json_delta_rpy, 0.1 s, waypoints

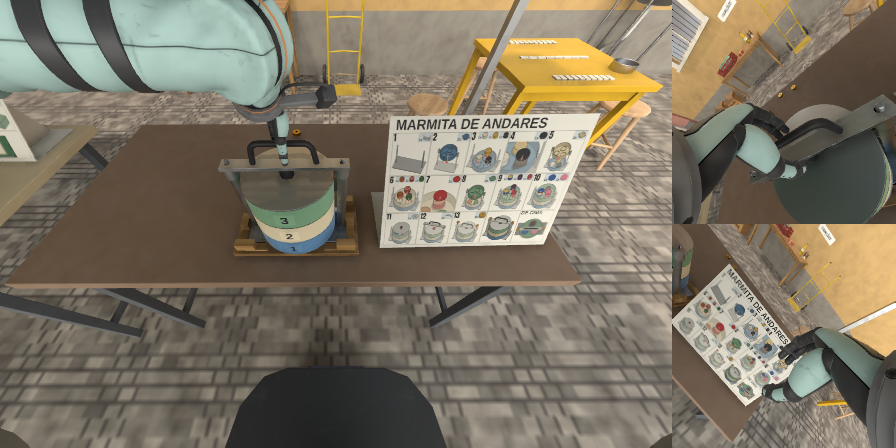R 402 -415 385, -1 1 -100, 99 17 0, 42, tips 13 12 105, 17 66 105, 3 67 105. L 524 96 252, -2 -1 -100, -96 -27 2, 46, tips 13 -10 105, 18 -69 106, 3 -69 105. Base. Head 0 43. Camera 182 -1 505, 57 0 -82, 0 -100 0

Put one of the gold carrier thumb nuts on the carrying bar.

{"right": {"position": {"x": -0.4, "y": 0.5, "z": -0.4}, "rotation": {"roll": 0.2, "pitch": 0.0, "yaw": 0.2}, "grip": 0.54, "thumb": {"thumb_x": 0.1, "thumb_y": -0.7, "thumb_z": 0.0}, "index": {"index_x": -0.1, "index_y": 0.0, "index_z": 0.0}}, "left": {"position": {"x": -0.1, "y": 0.1, "z": 65.8}, "rotation": {"roll": 0.6, "pitch": -0.1, "yaw": -0.2}, "thumb": {"thumb_x": 0.1, "thumb_y": -0.5, "thumb_z": 0.0}, "index": {"index_x": -0.1, "index_y": 0.7, "index_z": -0.1}, "middle": {"middle_x": 0.5, "middle_y": 0.1, "middle_z": -0.2}}, "base": {"forward": -0.9, "left": 0.2, "turn_left": 0.0}, "head": {"pan": 0.4, "tilt": 0.0}}
